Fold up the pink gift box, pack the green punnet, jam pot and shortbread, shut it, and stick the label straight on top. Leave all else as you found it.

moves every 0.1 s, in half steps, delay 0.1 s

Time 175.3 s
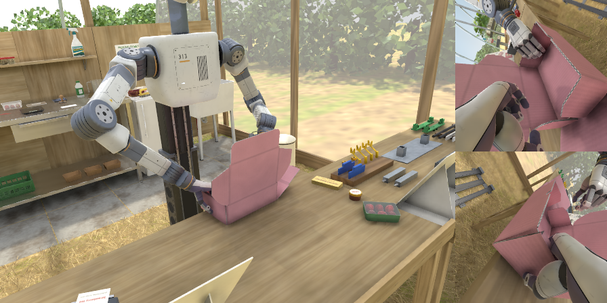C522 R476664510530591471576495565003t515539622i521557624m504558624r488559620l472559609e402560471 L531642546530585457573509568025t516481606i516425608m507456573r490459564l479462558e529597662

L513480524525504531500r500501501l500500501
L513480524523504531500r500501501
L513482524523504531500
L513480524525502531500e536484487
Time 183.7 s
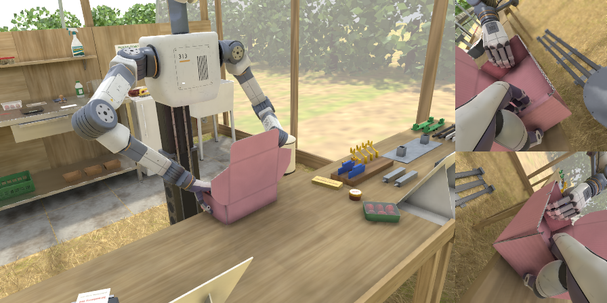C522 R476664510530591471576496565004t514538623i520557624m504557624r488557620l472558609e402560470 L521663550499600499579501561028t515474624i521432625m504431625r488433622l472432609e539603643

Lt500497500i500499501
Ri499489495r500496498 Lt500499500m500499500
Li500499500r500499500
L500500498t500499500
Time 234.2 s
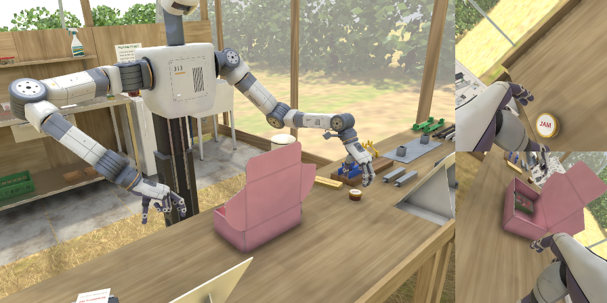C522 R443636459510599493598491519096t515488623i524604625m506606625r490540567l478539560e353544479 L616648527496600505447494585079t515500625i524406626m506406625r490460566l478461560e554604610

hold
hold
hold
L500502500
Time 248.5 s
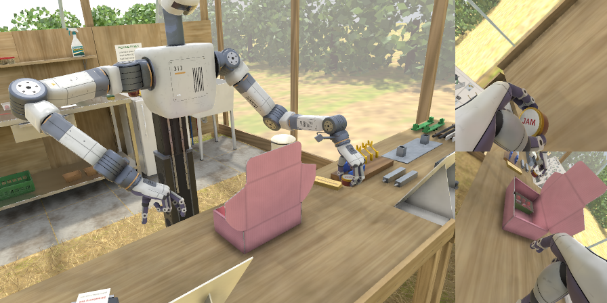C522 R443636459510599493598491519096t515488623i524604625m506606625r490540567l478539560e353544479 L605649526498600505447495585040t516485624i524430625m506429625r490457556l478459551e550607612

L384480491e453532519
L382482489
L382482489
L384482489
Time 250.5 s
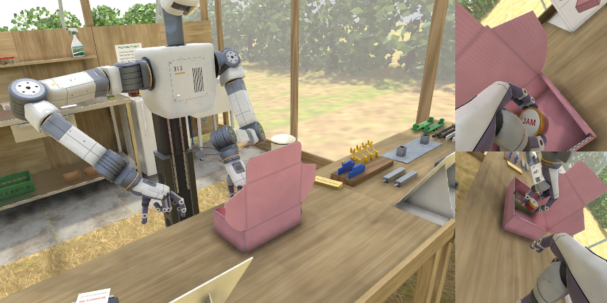C522 R443636459510599493598491519096t515488623i524604625m506606625r490540567l478539560e353544479 L499641481498600505448495585040t516485624i524430625m507429625r490457556l478459551e520614576

L492500494
hold
hold
hold
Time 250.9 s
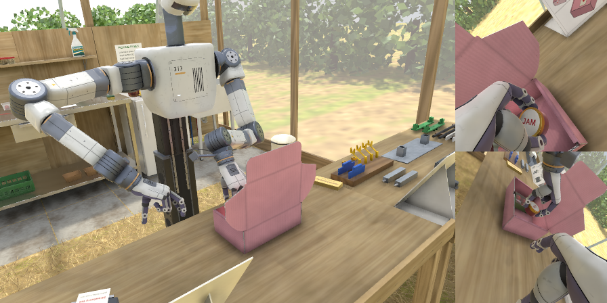C522 R443636459510599493598491519096t515488623i524604625m506606625r490540567l478539560e353544479 L497641479498600505448495585040t516485624i524430625m507429625r490457556l478459551e518613572

hold
hold
L500498500
hold
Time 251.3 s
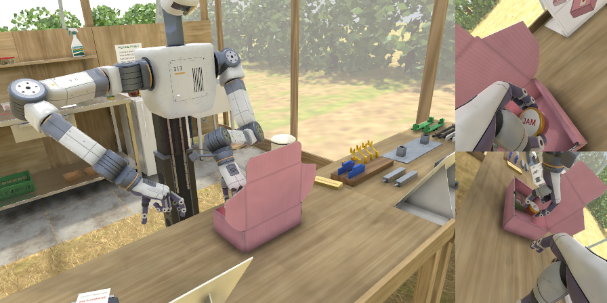C522 R443636459510599493598491519096t515488623i524604625m506606625r490540567l478539560e353544480 L496641479498600505448495585040t516485624i524430625m507429625r490457556l478459551e518613572

L498498500
L498500500
hold
hold
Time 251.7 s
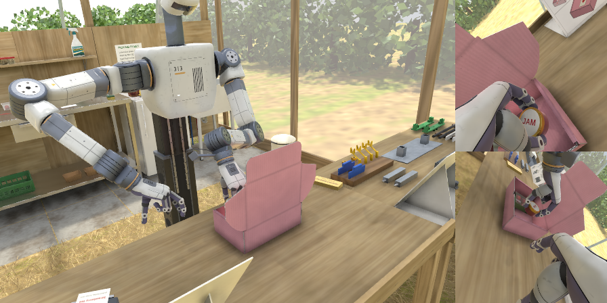C522 R443636459510599493598491519096t515488623i524604625m506606625r490540567l478539560e353544480 L496641479498600505448495585040t516485624i524430625m507429625r490457556l478459551e518613572

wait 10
Lt499491499i499503500
hold
hold
L500526500e516496502
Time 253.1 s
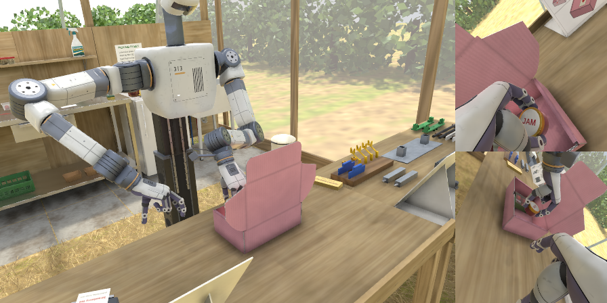C522 R443636459510599493598491519096t515488623i524604625m506606625r490540567l478539560e353544480 L496641479498600505448495585040t516485624i524430626m507429625r490457556l478459551e518613572

L500552500e520496505
L502568500e510502510
L500568500e496508512
L498564500
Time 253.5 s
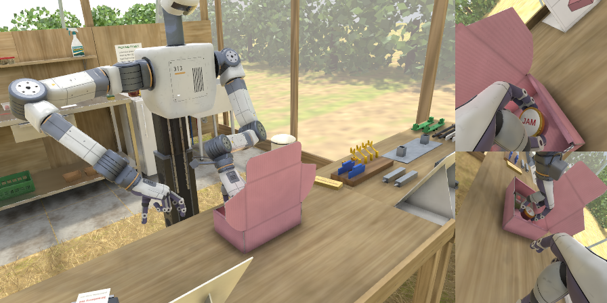C522 R443636459510599493598491519096t515488623i524604625m506606625r490540567l478539560e353544480 L496649479498600505448495585040t515485624i524430626m507429625r490457556l478459551e520612573

L498560500
L498550500
L500540500
L500522500
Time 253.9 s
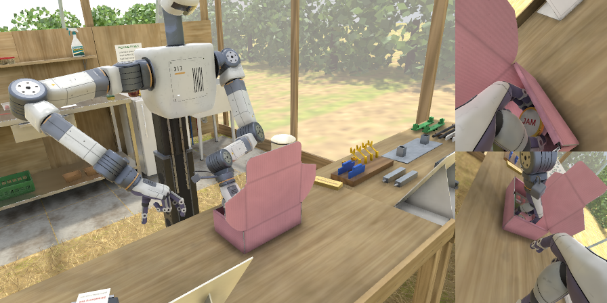C522 R443636459510599493598491519096t515488623i524604625m506606625r490540567l478539560e353544480 L496662479498600505448495585040t515485624i524430626m507429625r490457556l478459551e518614575

hold
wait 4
L502500500
hold
L502498500
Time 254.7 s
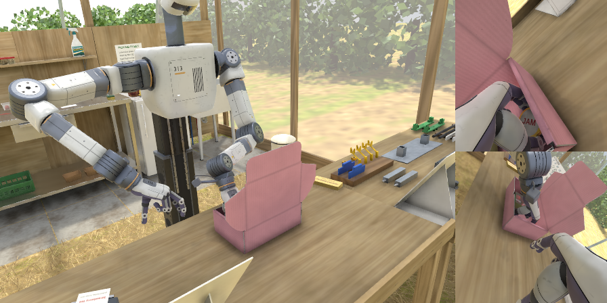C522 R443636459510599493598491519096t515488623i524604625m506606625r490540567l478539560e353544480 L496665479497600505448495585040t515485624i524430626m507429625r490457556l478459551e517614575

hold
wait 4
Lt500494500m500504499
Lt500499500i500501500m500501500
Lt500501500i500498500m500498500
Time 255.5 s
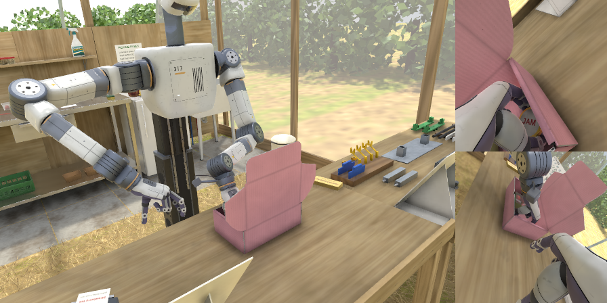C522 R443636459510599493598491519096t515488623i524604625m506606625r490540567l478539560e353544480 L496664479498600505448495585041t515485624i524430626m507429625r490457556l478459551e517614575

Lt500503500i500496500m500496500
Lt500506500i500491500m500491500r500501501l500500501
Lt500506500i500489500m500491500r500502504l500501504
Lt500501500l500501503
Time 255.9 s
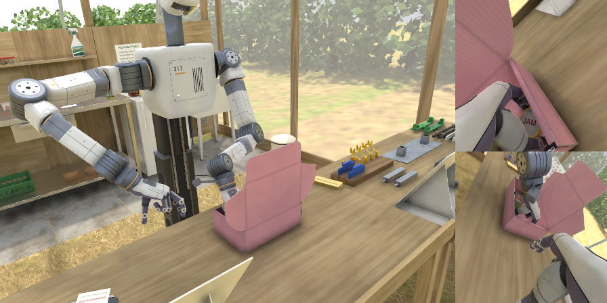C522 R443636459510599493598491519096t515488623i524604625m506606625r490540567l478539560e353544480 L496664479498600505448495585049t515489625i524426626m507424625r490457556l478458551e517614575

Lt500497500i500497500r500501506l501502505
Ll500500503
Lr500500504l500499503
Ll500500502
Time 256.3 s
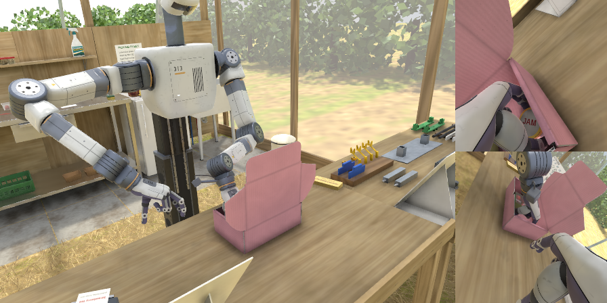C522 R443636459510599493598491519096t515488623i524604625m506606625r490540567l478539560e353544480 L496664479498600505448495585056t515489625i524418626m507418625r490459562l478460556e517614575

Lr500500502
hold
Ll501500501
Lr500501501l501500501
hold
Ll500501501
hold
L500492500t499509500i500490500m500490500
L500470502
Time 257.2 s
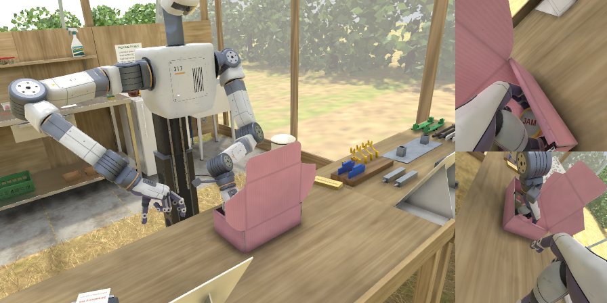C522 R443636459510599493598491519096t515488623i524604625m506606625r490540567l478539560e353544480 L496664479497600505448495585055t516489625i524418626m507418625r490460566l478461560e517614575

L500444500t500508500
L500414500e518488486
L504404504500502500500e524484485
L520416515500508500500
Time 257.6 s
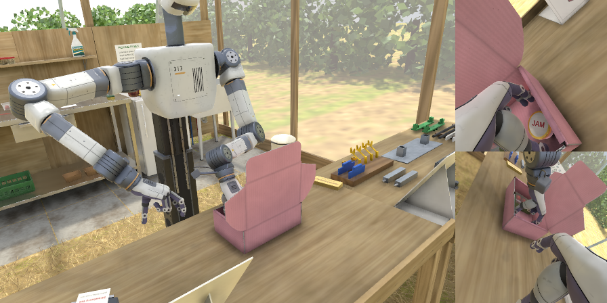C522 R443636459510599493598491519096t515488623i524604625m506606625r490540567l478539560e353544480 L496654479497600504448495585074t515498625i524409626m507408625r490460566l478461560e519613574

L539444531500514500500
L565476550500522500500
L582496562500528502500
L590506568500532502500
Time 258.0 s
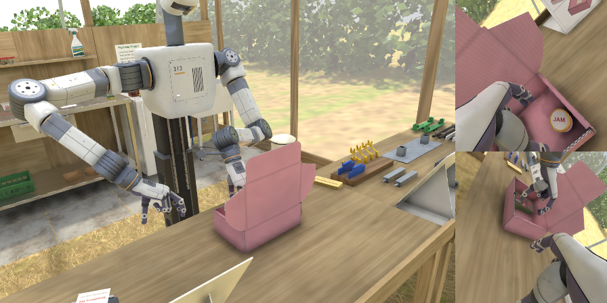C522 R443636459510599493598491519096t515488623i524604625m506606625r490540567l478539560e353544479 L503642485498600504456496590075t515498625i524408626m507408625r490460566l478461560e529612579

L588508568498532500500e589480592
L588508568498532500500
L588506568500530500500
L588506568500530502500
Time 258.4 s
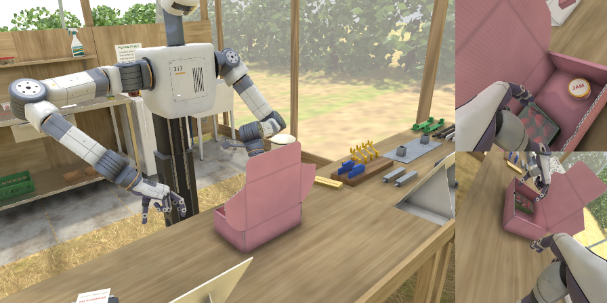C522 R443636459510599493598491519096t515488623i524604625m506606625r490540567l478539560e353544480 L521643499499600503477496597075t515498625i524408626m507408625r490460566l478461560e546609597

L588508568500530502500
L588508568498532500500
L590506566498532500500
L590506568498530500500
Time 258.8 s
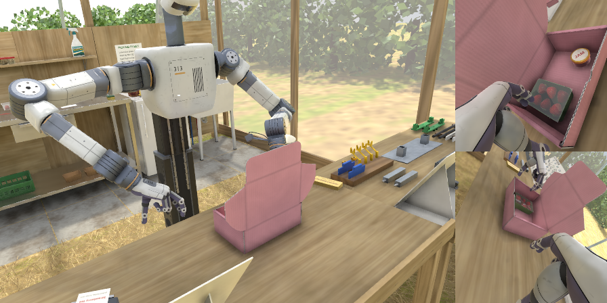C522 R443636459510599493598491519096t515488623i524604625m506606625r490540567l478539560e353544480 L539644512499600503499497600075t515498625i524408626m507408625r490460566l478461560e559599615

L588506566500530500500
L586508568500530500500
L588508568498532502500
L588508568498532502500
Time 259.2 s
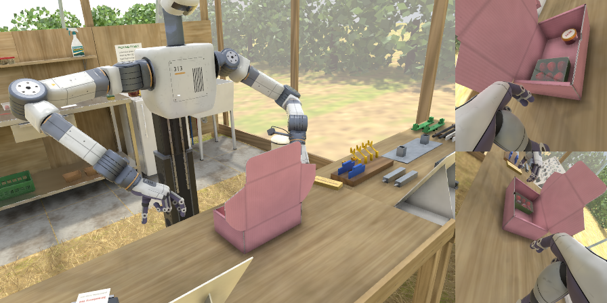C522 R443636459510599493598491519096t515488623i524604625m506606625r490540567l478539560e353544480 L557645526500600502520498598075t515498625i524408626m507408625r490460566l478461560e567586629

L588506566500532500500
L588506568500532500500
L586506568498532500500
L588506568498532500500
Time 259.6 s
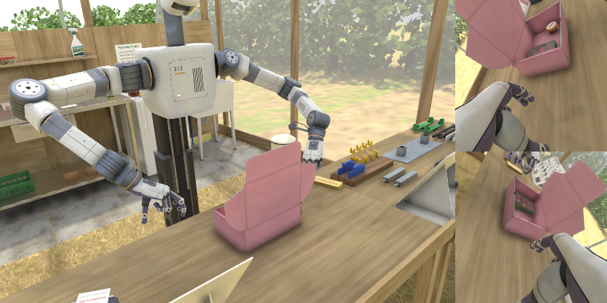C522 R443636459510599493598491519096t515488623i524604625m506606625r490540567l478539560e353544480 L575647540500600502541498591075t515498625i524408626m507408625r490460566l478461560e569578637

L586508566500532500500
L586508566500532500500
L574506556498528500500
L543502533
